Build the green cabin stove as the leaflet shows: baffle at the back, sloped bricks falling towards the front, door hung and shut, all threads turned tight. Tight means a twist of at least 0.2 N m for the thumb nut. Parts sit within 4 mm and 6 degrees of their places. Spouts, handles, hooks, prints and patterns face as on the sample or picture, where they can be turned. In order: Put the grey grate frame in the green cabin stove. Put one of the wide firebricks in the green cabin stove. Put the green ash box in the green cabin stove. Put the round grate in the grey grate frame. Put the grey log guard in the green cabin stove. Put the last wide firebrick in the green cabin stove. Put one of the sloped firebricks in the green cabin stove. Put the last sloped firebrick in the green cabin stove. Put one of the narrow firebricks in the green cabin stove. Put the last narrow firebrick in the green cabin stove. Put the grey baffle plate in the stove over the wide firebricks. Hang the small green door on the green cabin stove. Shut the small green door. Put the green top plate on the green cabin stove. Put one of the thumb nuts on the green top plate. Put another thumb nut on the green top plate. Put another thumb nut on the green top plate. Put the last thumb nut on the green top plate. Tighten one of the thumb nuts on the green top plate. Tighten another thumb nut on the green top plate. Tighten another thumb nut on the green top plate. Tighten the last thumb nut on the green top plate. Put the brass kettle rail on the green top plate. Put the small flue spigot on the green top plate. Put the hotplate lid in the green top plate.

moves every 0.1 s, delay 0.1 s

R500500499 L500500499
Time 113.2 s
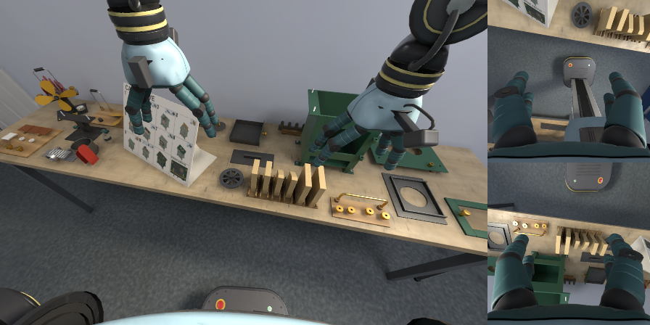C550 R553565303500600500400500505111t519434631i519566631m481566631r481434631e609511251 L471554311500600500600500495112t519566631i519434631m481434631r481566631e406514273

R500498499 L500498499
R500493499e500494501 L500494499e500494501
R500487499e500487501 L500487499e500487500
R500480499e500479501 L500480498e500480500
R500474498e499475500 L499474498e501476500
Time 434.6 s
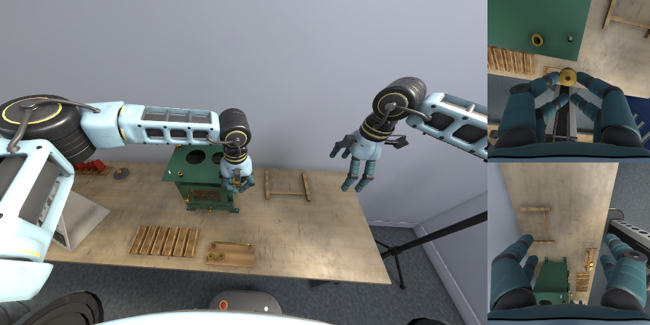C550 R575604324498600499496499400101t519441631i519559631m481559631r481441631e621550262 L497619321500600499599500513019t519516631i519481631m481493628r481510628e424550299

hold
hold
Lt500494498i500511497m500500501r500501500
L499500499i500510497m500499501
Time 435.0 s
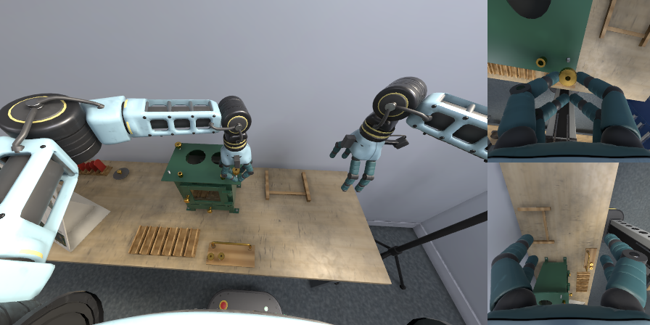C550 R575604323498600499496499400101t519441631i519559631m481559631r481441631e621550262 L496617328500600499599500513019t519516631i519481631m481494627r481509628e426550299

L499500499501500500500t500495498i500509497
Lm500498500r500501500
hold
Lm500499500
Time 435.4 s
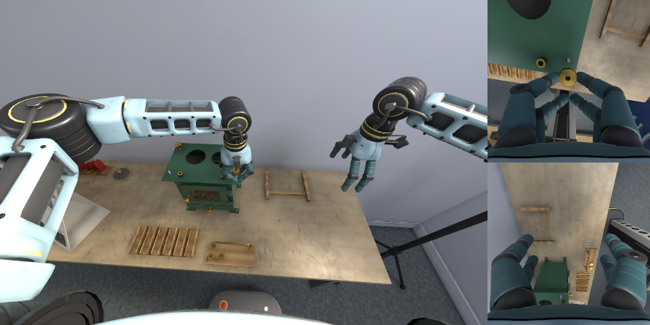C550 R575604323498600499496499400101t519441631i519559631m481559631r481441631e621550262 L496618328500600500599500513019t519516631i519481631m481493628r481510628e426550299

Lt500493498i500512496m500503499r500498499
Lt500491497i500514495m500505498r500495498
Li500515494m500505498
Li500514495r500497499
Lt500492497i500513495m500502499
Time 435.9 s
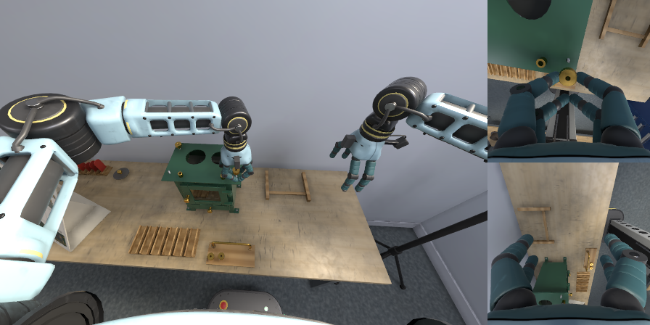C550 R575604323498600499496499400101t519441631i519559631m481559631r481441631e621550262 L496618328500600500599500513019t519516631i519481631m481495627r481508627e426550299

Lt500493498m500501500r500499500
Li500512496
hold
Li500511496r500499500
Lt500493498m500499500r500501500
Lt500494498i500510497
Li500509497r500501500
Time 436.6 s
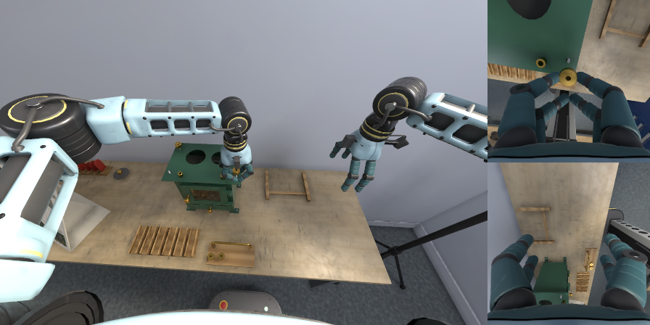C550 R575604323498600499496499400101t519441631i519559631m481559631r481441631e621550262 L496618328500600500599500513019t519517631i519481631m481494628r481509628e426550299

L499501502m500499500
L498505506i500510497m500501500
L498509509t500493498i500511497r500499500
L498512507i500511496
L499510504
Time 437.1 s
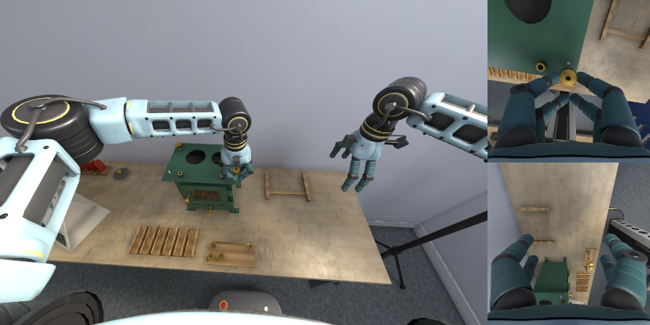C550 R575604323498600499496499400101t519441631i519559631m481559631r481441631e621550262 L496619329500600500599500513019t519517631i519481631m481493628r481510628e426551299

L499506501t500494498
Li500510497m500499500r500501500
Lt500495498i500509497m500498500
Li500508498r500502501
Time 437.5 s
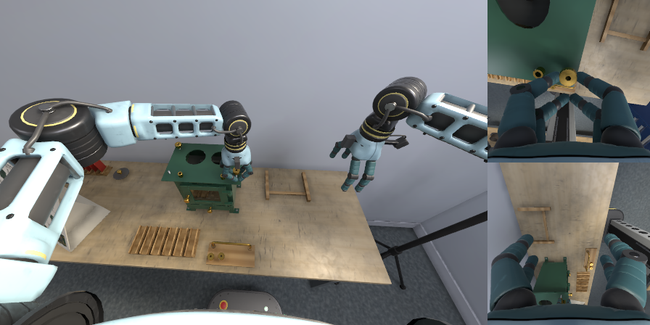C550 R575604323498600499496499400101t519441631i519559631m481559631r481441631e621550262 L496622331500600500599500513019t519517631i519481631m481494628r481509628e427552300

hold
Lt500492498i500512496m500503499r500497499
L499500499i500514495m500505498r500495498
L499502499t500491498i500515495
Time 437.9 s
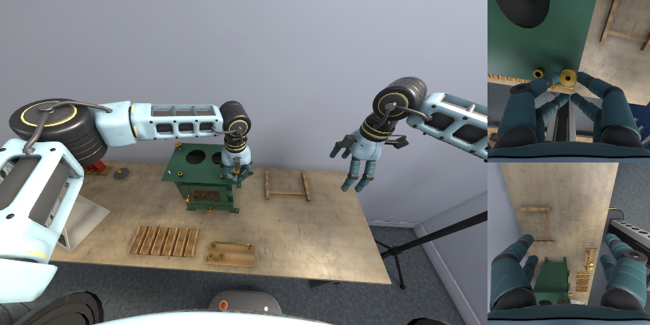C550 R575604323498600499496499400101t519441631i519559631m481559631r481441631e621550262 L496622331500600500599500513019t519517631i519481631m481492628r481511629e427552300

L499504499t500492497i500513495m500502499r500498499
L499505499t500494498i500511496m500500501r500501500
L499506499t500495498i500508497m500497501r500503501
L499506499t500496499i500507498m500496502r500504502
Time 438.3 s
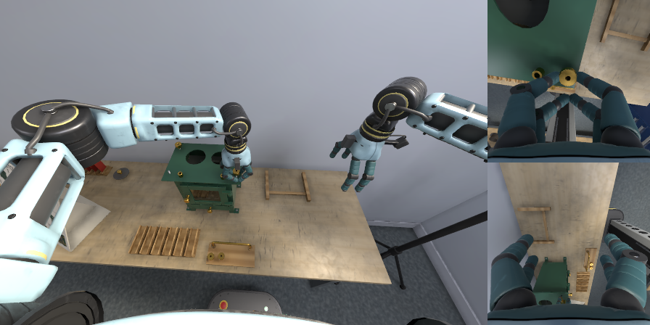C550 R575604323498600499496499400101t519441631i519559631m481559631r481441631e621550262 L496623331500600500599500513019t519516631i519481631m481494628r481509628e427553300

Lt500496499
Lr500502501
L499501499
hold
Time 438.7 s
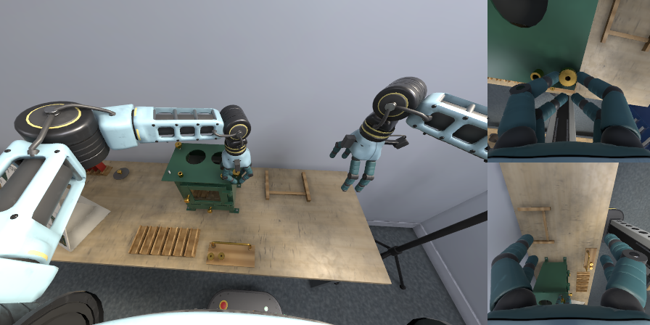C550 R575604324498600499496499400101t519441631i519559631m481559631r481441631e621550262 L496625331500600500599500513019t519517631i519481631m481491629r481512630e428554300

hold
Lt500498500i500504499
Lt500501500i500499500
Lt500502500i500498500m500498500r500502500
Lt500504500i500496500m500495500r500505500
Lt500507500i500493500m500489501r500508501
Lt500505500i500494500m500489501r500508501
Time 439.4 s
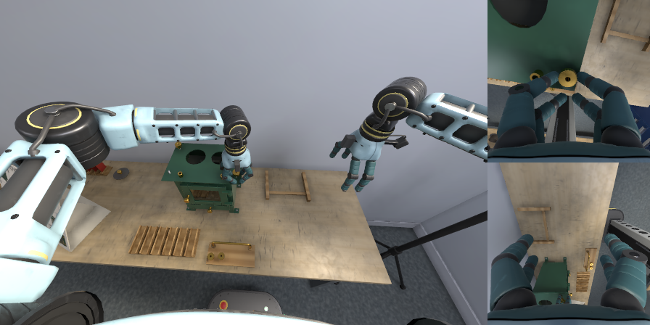C550 R575604324498600499496499400101t519441631i519559631m481559631r481441631e621550262 L496625331500600500599500513024t519519631i519479631m481489629r481514630e427554300

Li500499500m500491501r500507501
Li500502500
L499496499m500497501
L499489499
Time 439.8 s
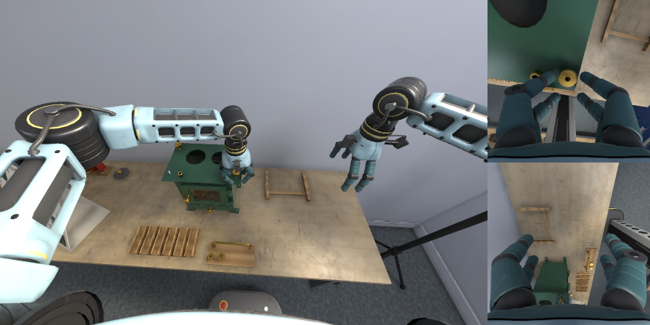C550 R575604323498600499496499400101t519441631i519559631m481559631r481441631e621550262 L496625331500600500599500513033t519524632i519475631m481478630r481522631e427554300

L498481493500501500500e498487499
L498474484500504500500e492485497
L495481470500509500500e488488496
L492497456500514500500
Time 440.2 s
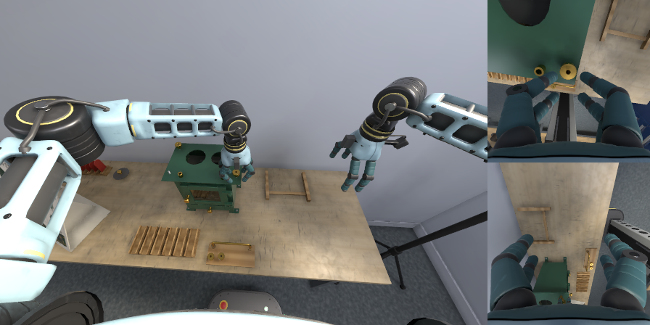C550 R575604323498600499496499400101t519441631i519559631m481559631r481441631e621550261 L496620329500600501599500512031t519524632i519476631m481477631r481523631e426551299

L486517450500518500500
L481533451499520500500
L477543456499520500500
L474548461499520500500
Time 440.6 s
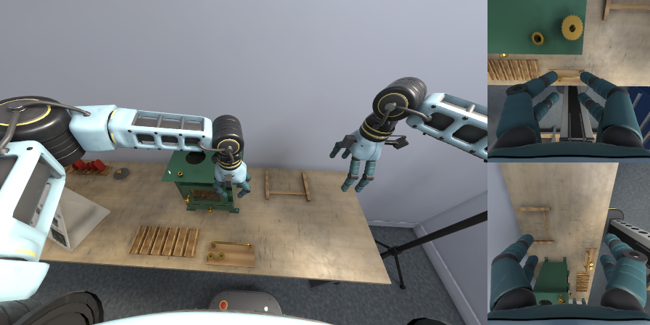C550 R575604324498600499496499400101t519441631i519559631m481559631r481441631e621550262 L492623315500600501600500493031t519524632i519476631m481477631r481523631e419551297

L473550464499520500500
L473551464499519500500
L473551465500519500500e486518492
L473551465500519500500e489519492
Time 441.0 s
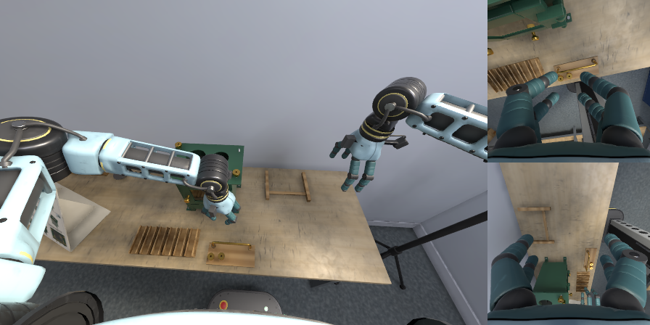C550 R575604324498600499496499400101t519441631i519559631m481559631r481441631e621550262 L484640302500600500595500469031t519524632i519476631m481477631r481523631e412558294

L472551466500519500500
L472551466500519500500
L473551466500519500500e489527488
L474551467500518500500e488533484
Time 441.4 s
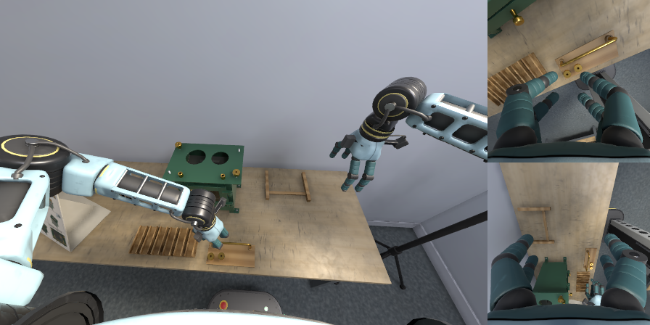C550 R575604324498600499496499400101t519441631i519559631m481559631r481441631e621550262 L475658290500600500586500448031t519524632i519476631m481477631r481523631e408565291

L479548473500515501500e488537481
L486543482500510500500e496533485
L492532490e500522491
L497518496e502511497
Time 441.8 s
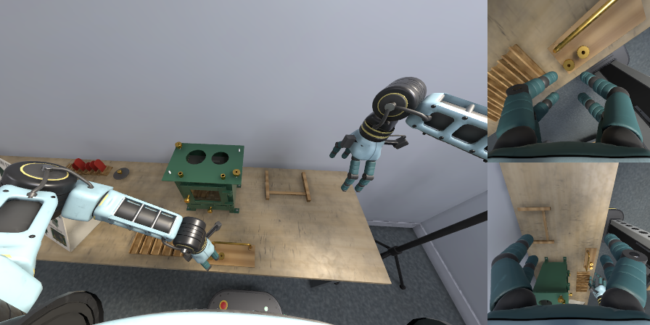C550 R575604324498600499496499400101t519441631i519559631m481559631r481441631e621550262 L468675281500600500575500433031t519524632i519476631m481477631r481523631e405577286

Le501504499
hold
hold
L499500499
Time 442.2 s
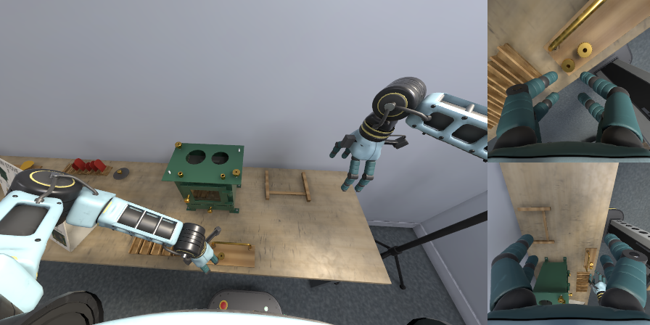C550 R575604324498600499496499400101t519441631i519559631m481559631r481441631e621550262 L467680280500600500574500432031t519524632i519476631m481477631r481523631e405580285

hold
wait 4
L500511500
L500523501
L500527501
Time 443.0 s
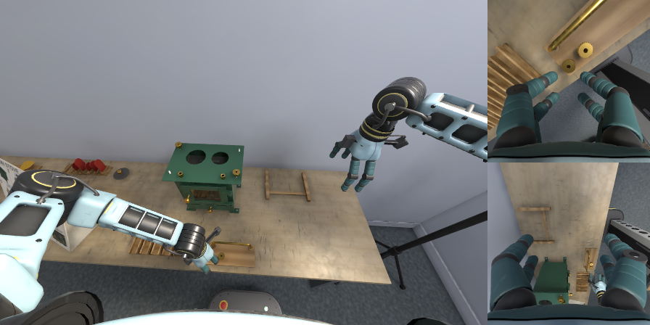C550 R575604324498600499496499400101t519441631i519559631m481559631r481441631e621550262 L467682280500600500574500432031t519524632i519476631m481477631r481523631e405580285

L500524500
L500519499
L500516499
L500510499
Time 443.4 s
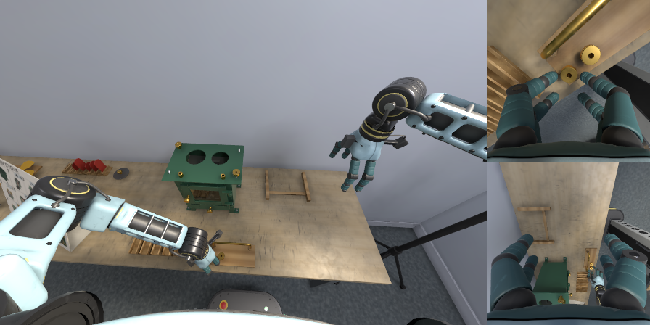C550 R575604324498600499496499400101t519441631i519559631m481559631r481441631e621550262 L467690281500600500574500433031t519524632i519476631m481477631r481523631e409585284

hold
hold
L499500499
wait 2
Lt500494500i500505500m500506500r500496501
hold
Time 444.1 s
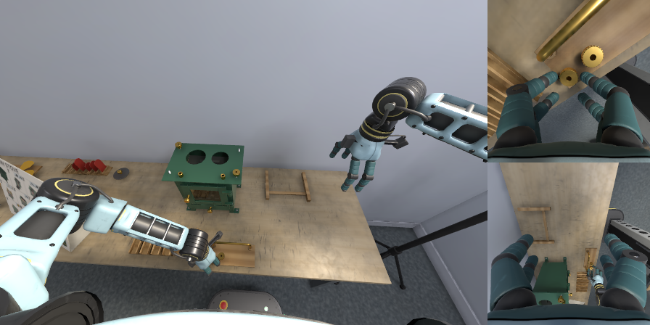C550 R575604324498600499496499400101t519441631i519559631m481559631r481441631e621550262 L467692281500600500574500432031t519524632i519476631m481477631r481523631e410587284

Lt500494500i500505500m500506500r500495500
Lt500496500i500505500m500504500r500495500
Lt500491497i500513496m500512496r500488496
Lt500484493i500524490m500522490r500478490
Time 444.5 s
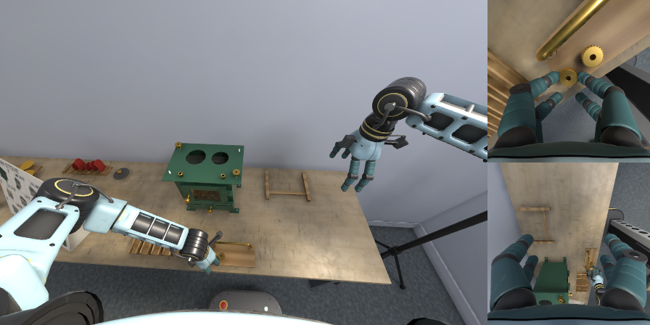C550 R575604324498600499496499400101t519441631i519559631m481559631r481441631e621550262 L467692281500600500574500432023t519519632i519480631m481482631r481519631e410587284

L499497500t500484492i500525488m500521489r500479489
L500492499t500488495i500519492m500509495r500490495
L500485499t500492497i500516494m500503499r500497499
L500478499i500515494m500502499r500498499
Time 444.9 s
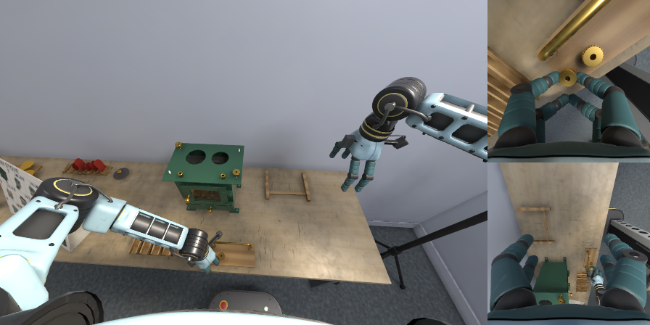C550 R575604324498600499496499400101t519441631i519559631m481559631r481441631e621550262 L467691281500600500574500432018t518516630i519481631m481495627r481506627e409586284

L495469502
L486461506
L475457511e466471485
L463458516e459469475
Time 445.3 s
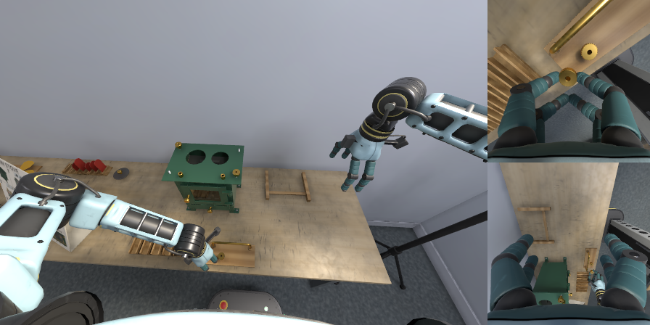C550 R575604324498600499496499400101t519441631i519559631m481559631r481441631e621550262 L465682282501600500574500432019t518516630i519481631m481494627r481507627e404580284

L454460520i500516493r500496498e457468467
L450462522e459473459
L449463523
L449463523t500490497i500517493m500505498
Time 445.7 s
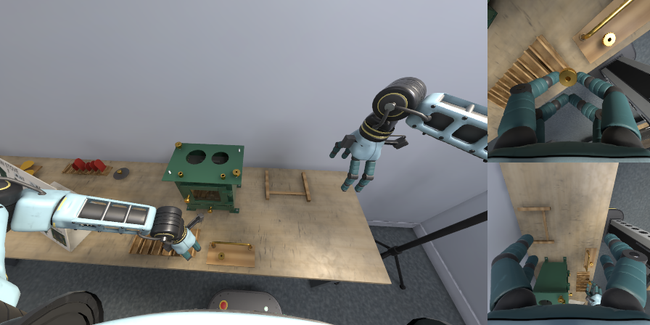C550 R575604324498600499496499400101t519441631i519559631m481559631r481441631e621550262 L452667288501600500574500432019t518517630i519482631m481494627r481507627e390569273

L449463523500500501500t500489496i500518493m500506497r500495497
L449463523r500494497
L449462523
L449462523r500495498
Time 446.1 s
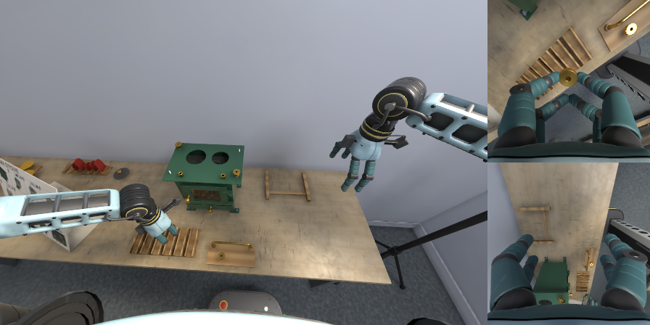C550 R575604324498600499496499400101t519441631i519559631m481559631r481441631e621550262 L434655296501600500574500432019t518517631i519482631m481494627r481507627e380562257

L451461524
L455460527
L467457532
L484455537
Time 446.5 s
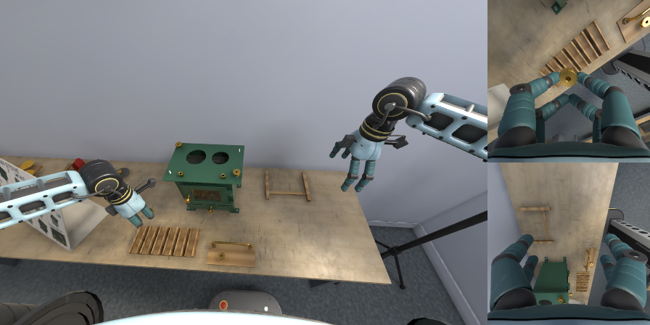C550 R575604324498600499496499400101t519441631i519559631m481559631r481441631e622550262 L417642305501600500574500432019t518517630i519482631m481494627r481507627e377559245

L504456541
L522459542
L533462541e517488547
L538465539e520484547
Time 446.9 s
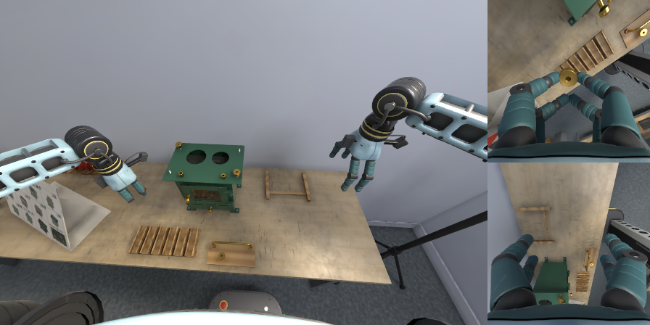C550 R575604324498600499496499400101t519441631i519559631m481559631r481441631e622550262 L416627318500600500574500432019t518517630i519482631m481494627r481507627e379556253

L535473533e521487543
L528486525
L518497515
L509501507
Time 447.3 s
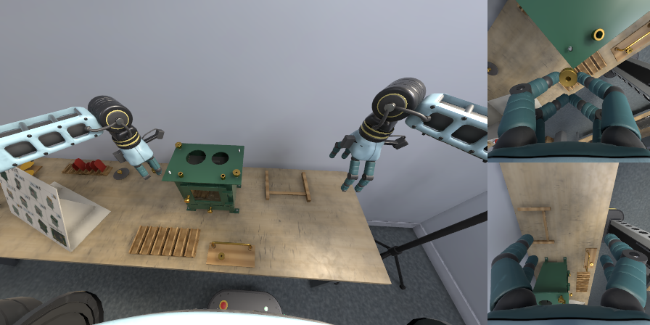C550 R575604324498600499496499400101t519441631i519559631m481559631r481441631e621550262 L426618329500600500574500432019t518517630i519482631m481494627r481507627e384552267

hold
hold
hold
hold
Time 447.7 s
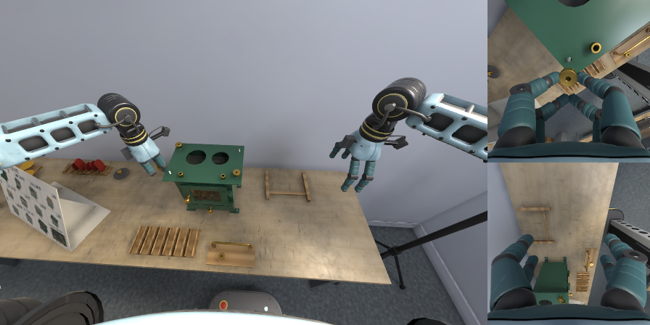C550 R575604324498600499496499400101t519441631i519559631m481559631r481441631e622550262 L429618333500600500574500432019t518517630i519482631m481494627r481507627e386552270

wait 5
L501499498
hold
hold
L500499499
hold
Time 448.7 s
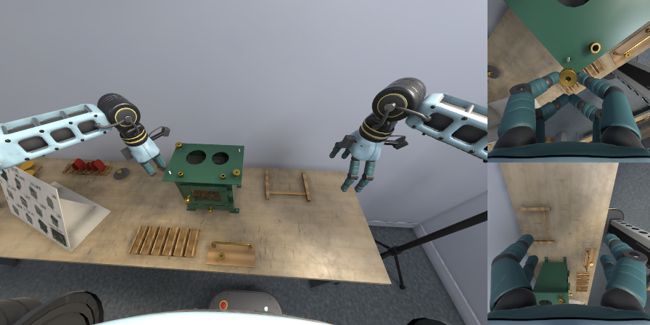C550 R575604324498600499496499400101t519441631i519559631m481559631r481441631e622550262 L429618333500600500574500432019t518517630i519482631m481494627r481507627e386552270

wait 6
R501500498
hold
hold
R501499499
hold
hold
hold
L503502501
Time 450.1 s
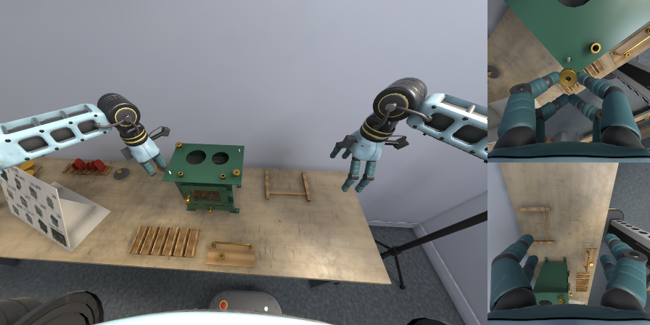C550 R575604324498600499496499400101t519441631i519559631m481559631r481441631e622550262 L429618333500600500574500432019t518517630i519482631m481494627r481507627e386552270

L505505504
L507507506
L507508506
L505509503
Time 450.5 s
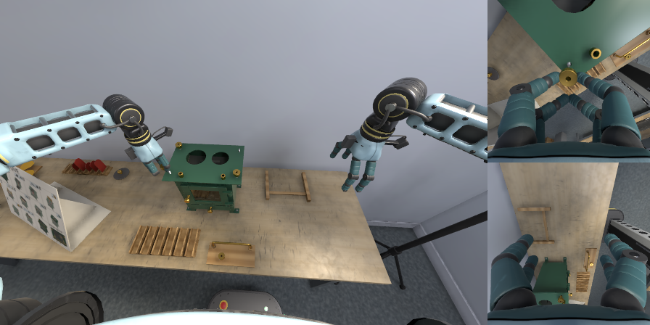C550 R575604324498600499496499400101t519441631i519559631m481559631r481441631e622550262 L431620334500600500574500432019t518517630i519482631m481494627r481507627e387553272

L502508501500500500500t500490497i499518493
L501505499
hold
hold
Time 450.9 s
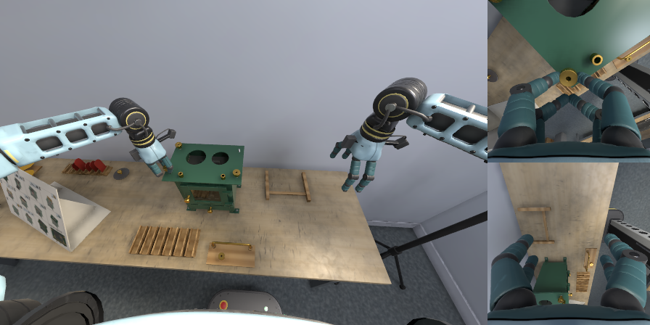C550 R575604323498600499496499400101t519441631i519559631m481559631r481441631e622550261 L432622335500600500574500432019t518517631i519482630m481494627r481507627e388553273

hold
L500500499i499517493m500504498r500496498
L500501499
L500502499t500490496i499516493m500503498
L500504499
L500505499
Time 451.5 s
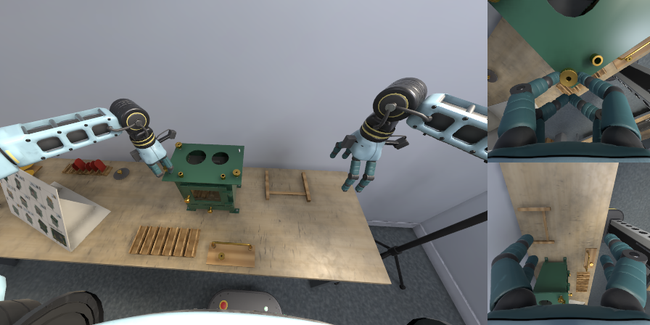C550 R575604324498600499496499400101t519441631i519559631m481559631r481441631e622550262 L432623335500600500574500432019t518517631i519482630m481494627r481507627e388554273

L500506498i499518493m500505498r500495498
L500506498t501488496i499520492m500507497r500493497
Lt501487495i499521491m500508496r500492496
Li499521491m500508496
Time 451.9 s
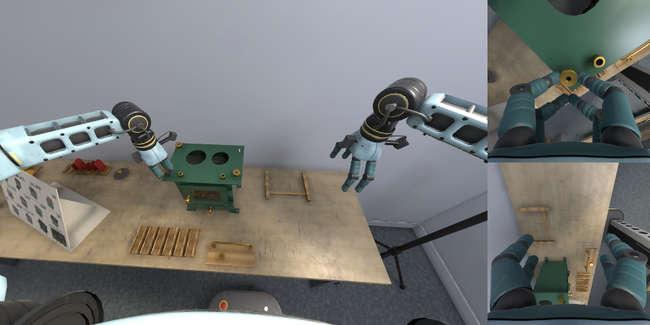C550 R575604324498600499496499400101t519441631i519559631m481559631r481441631e622550262 L432625335500600500574500432019t518517631i519482630m481494627r481506627e389554273

Lt500488496i499521491
hold
Lt500489496i499520491m500507497r500493497
hold
Lt500494498i499511496m500504498r500497498
Lt500499500i500500501m500500499r500500499
Lt500502500i500498500m500498500r500502500
L500501499t500504500i500496500m500496500r500504500
Lt500506500i500495500m500490502r500509502
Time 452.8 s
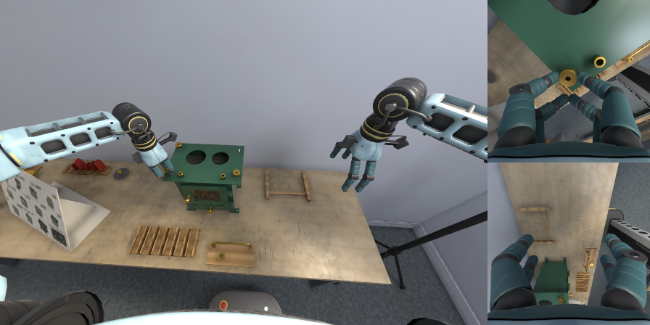C550 R575604324498600499496499400101t519441631i519559631m481559631r481441631e622550262 L432626335500600500574500432021t519518631i519480631m481493627r481507627e389554274

Li500494500m500488503r500511503
Li500498500m500489503r500511503
Li500501500m500492502r500508502
L500495499i500502500m500495502r500506502
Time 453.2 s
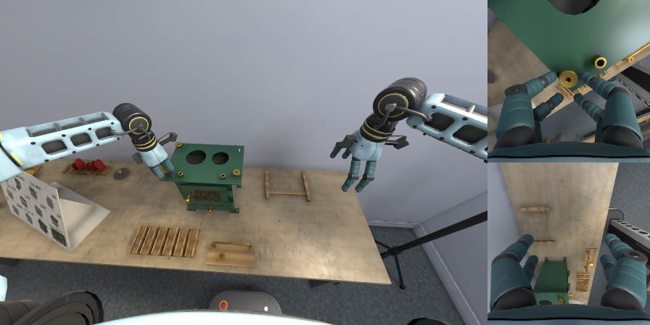C550 R575604324498600499496499400101t519441631i519559631m481559631r481441631e622550262 L432626335500600500574500432032t519523631i519475631m481484629r481516629e389554274

L500488499m500496501
L504480495500499500500
L510474488500496500500
L520477476500491500500
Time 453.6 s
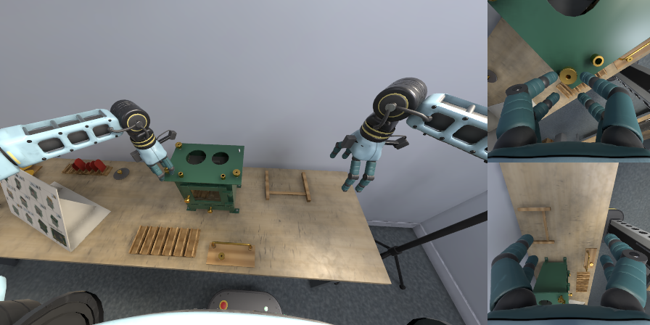C550 R575604324498600499496499400101t519441631i519559631m481559631r481441631e622550262 L432623335500600500574500433031t519523631i519477631m481477631r481523631e388554273

L530489464500485500500
L538504455499481500500
L541516452499479500500e503501504
L540526454499479500500
